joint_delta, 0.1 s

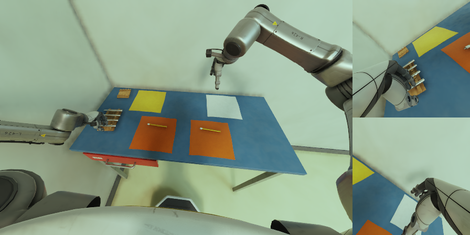R joints 78 52 -53 97 -120 86 -123, 670 -125 465, 0 0 -100, 100 0 0, 104, tips 9 -10 133, 25 112 135, 6 113 135, -11 113 131. L joints 66 96 -119 118 -2 -28 113, 496 489 214, 0 0 -100, -99 -13 0, 24, tips 15 -30 134, 25 -70 135, 7 -70 135, -11 -71 131. Torso joints 848. Base. Head 6 50. Camera 132 10 794, 64 7 -77, 11 -99 0

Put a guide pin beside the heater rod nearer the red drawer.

L494479516441502547491500t500500500i500500500 B500500500 E500500
